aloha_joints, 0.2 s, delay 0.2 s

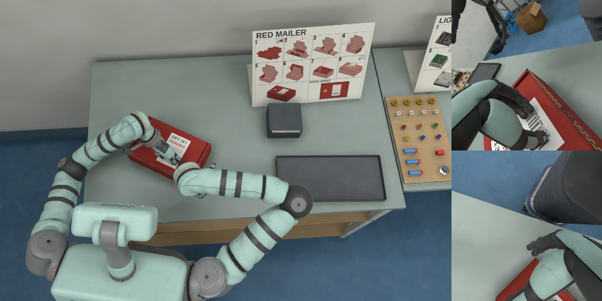R joints 116 72 -64 136 143 -119 -30, 437 -172 171, 73 -23 -64, -61 19 -77, 81, tips 13 -11 103, 18 89 104, 4 89 106. L joints 81 28 -32 95 123 -116 3, 511 -16 85, 4 3 -100, 30 95 4, 29, tips 14 -18 105, 18 -59 104, 3 -60 104. Torso joints 89. Base. Camera 70 -272 1395, 36 5 -93, 15 -99 1
[1.414, 0.489, -0.563, 1.666, 2.150, -2.025, 0.051, 0.36, 0.014, -0.018, 0.105, 0.018, -0.059, 0.104, 0.003, -0.060, 0.104, 2.026, 1.251, -1.117, 2.377, 2.501, -2.080, -0.526, 1.00, 0.013, -0.011, 0.103, 0.018, 0.089, 0.104, 0.004, 0.089, 0.106, 0.089, 0.000, 0.000, 0.000]

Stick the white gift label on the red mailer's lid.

[1.408, 0.486, -0.569, 1.661, 2.137, -2.030, 0.044, 0.41, 0.012, -0.017, 0.105, 0.018, -0.064, 0.106, 0.003, -0.063, 0.106, 2.032, 1.247, -1.118, 2.372, 2.506, -2.082, -0.526, 1.00, 0.013, -0.011, 0.103, 0.018, 0.089, 0.105, 0.003, 0.088, 0.105, 0.089, 0.000, 0.000, 0.000]
